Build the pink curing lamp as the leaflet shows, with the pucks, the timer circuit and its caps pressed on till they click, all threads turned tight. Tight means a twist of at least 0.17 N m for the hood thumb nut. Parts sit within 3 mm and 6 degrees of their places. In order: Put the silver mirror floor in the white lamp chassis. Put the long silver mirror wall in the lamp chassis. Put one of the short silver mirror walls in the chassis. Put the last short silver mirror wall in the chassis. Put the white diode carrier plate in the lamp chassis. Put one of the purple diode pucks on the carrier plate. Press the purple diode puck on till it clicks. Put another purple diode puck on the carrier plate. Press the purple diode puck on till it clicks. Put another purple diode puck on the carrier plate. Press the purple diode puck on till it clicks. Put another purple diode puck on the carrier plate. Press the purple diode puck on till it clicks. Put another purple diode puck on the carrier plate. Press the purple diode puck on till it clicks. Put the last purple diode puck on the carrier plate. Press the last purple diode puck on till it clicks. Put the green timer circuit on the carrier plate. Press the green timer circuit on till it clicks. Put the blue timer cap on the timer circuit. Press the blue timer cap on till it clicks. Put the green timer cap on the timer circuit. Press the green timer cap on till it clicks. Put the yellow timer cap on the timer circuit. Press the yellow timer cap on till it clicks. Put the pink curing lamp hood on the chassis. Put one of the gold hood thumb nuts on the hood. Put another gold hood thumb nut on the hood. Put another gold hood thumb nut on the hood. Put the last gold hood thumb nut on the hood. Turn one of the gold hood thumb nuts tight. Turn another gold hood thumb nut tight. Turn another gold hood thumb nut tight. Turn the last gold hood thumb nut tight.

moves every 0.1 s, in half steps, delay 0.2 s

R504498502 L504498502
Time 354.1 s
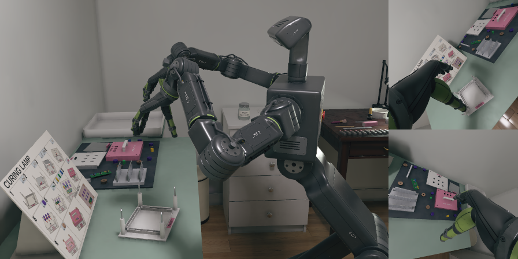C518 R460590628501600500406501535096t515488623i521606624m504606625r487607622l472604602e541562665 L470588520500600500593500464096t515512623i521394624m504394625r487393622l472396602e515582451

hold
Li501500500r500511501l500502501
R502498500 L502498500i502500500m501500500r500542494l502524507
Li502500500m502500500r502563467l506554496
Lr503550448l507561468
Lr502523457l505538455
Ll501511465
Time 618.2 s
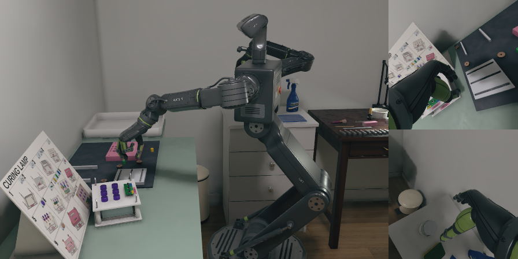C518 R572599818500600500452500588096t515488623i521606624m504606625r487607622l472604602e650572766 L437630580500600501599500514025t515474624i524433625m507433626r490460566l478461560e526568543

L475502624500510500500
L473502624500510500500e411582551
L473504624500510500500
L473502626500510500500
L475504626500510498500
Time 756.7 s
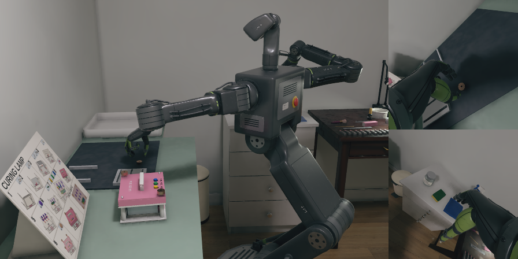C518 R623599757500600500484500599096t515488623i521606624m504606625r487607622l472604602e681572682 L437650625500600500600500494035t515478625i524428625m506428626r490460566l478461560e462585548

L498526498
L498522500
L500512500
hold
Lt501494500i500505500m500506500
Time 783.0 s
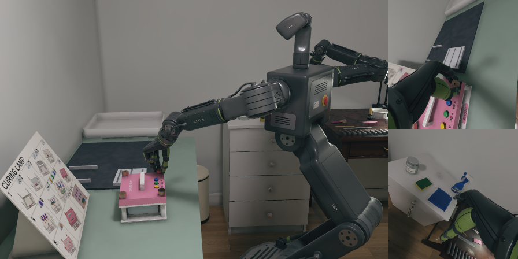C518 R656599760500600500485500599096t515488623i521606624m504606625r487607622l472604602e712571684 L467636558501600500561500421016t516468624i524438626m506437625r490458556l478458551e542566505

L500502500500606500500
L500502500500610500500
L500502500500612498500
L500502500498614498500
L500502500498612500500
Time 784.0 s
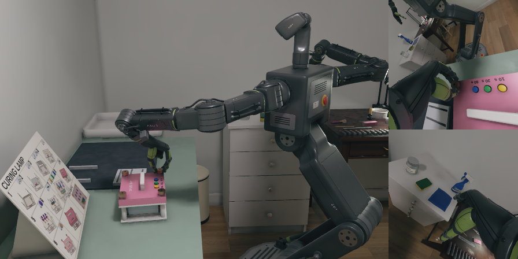C518 R656599760500600500485500599096t515488623i521606624m504606625r487607622l472604602e712571684 L466636558501600501408501460016t514469624i524440625m506437625r490457556l478458551e509578525

Lt500504500i500496500m500495500
Lt501507500i500490500m500492500r500502502l500501502
L500500502i500492500m500494500r500502504
Lt501503500i500495500m500498500r500502507l501502506
Ll501501503
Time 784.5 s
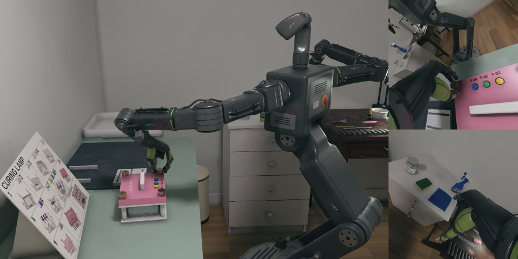C518 R656599760500600500485500599096t515488623i521606624m504606625r487607622l472604602e712571684 L467636557500600500407500464030t514475625i524432626m506430625r490458557l478459552e509578525

L500486502t501500500r500500502
L500468502r500500502l501501503
L500458502r500500502
L500460502
L498470502r500500502l500500502
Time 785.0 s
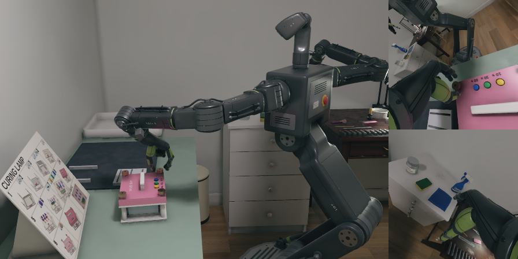C518 R656599760500600500485500599096t515488623i521606624m504606625r487607622l472604602e712571684 L467632557500600501407500464033t515477624i524429626m506429625r490459564l479461557e510577524

Li500501500l500500501
hold
hold
L500498502
hold
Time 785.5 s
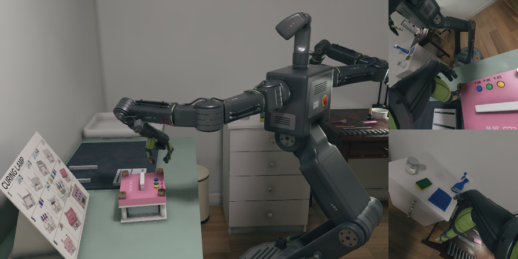C518 R656599760500600500485500599096t515488623i521606624m504606625r487607622l472604602e712571684 L467627557500600500407500464032t515477624i524430626m506429625r490459566l479461560e510577524

hold
hold
hold
hold
L500498502
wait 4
Ri501500500r500489501l500498501
Ri502500500m501500500r500458494l502476507
Ri502500500m502500500r502437467l506446496
Rm502500500r503450448l507439468
Rl505462455
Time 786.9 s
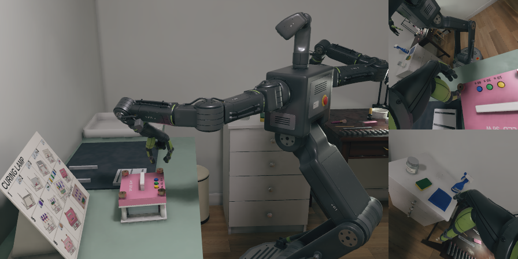C518 R656599760500600500485500599096t515488623i523605624m505606625r488562613l474576609e712571684 L467626557500600500407500464032t515477624i524430626m506429625r490459566l479461560e510577524

Rl501489465
Rl500500486
Rr500500495l501500495
Rl501501496 B500502503
Rr500501497l500501497 B501507512
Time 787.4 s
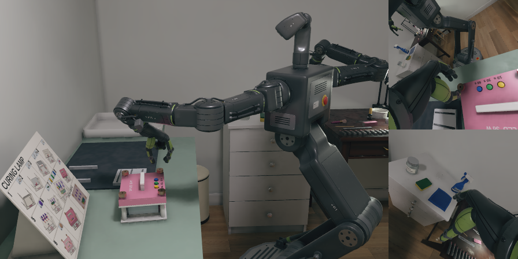C518 R656599760500600500485500599096t515488623i523606624m506606625r490540569l479538562e712571684 L467626557500600500407500464032t515477624i524430626m506429625r490459566l479461560e510577524

Rl500501499 B503514524
L496502498m501500500 B504520537
B504526547
B504532556
B505536563
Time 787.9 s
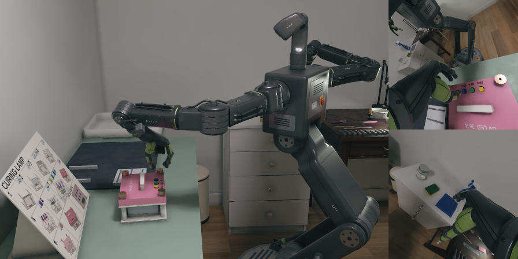C518 R634599759499600500474500597096t515488623i523606624m506606625r490540566l479539560e698571689 L468626537500600500411500454032t515477624i524430626m506429625r490459566l479461560e514577508

B505539569
B505541574
B505543576
B505543576
B505541573
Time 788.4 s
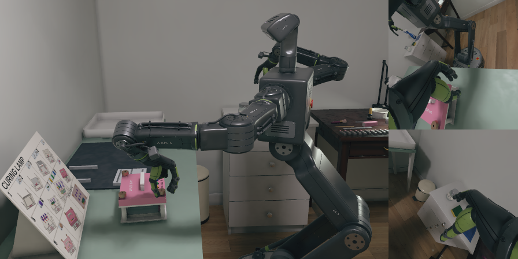C518 R580599744500600500450500586096t515488623i523606624m506606625r490540566l479539560e661571694 L479626486500600500427500432032t515477624i524430626m507429625r490459566l479461560e531577471

B505539569
B505536564
B504531557
B504526547
B503520536
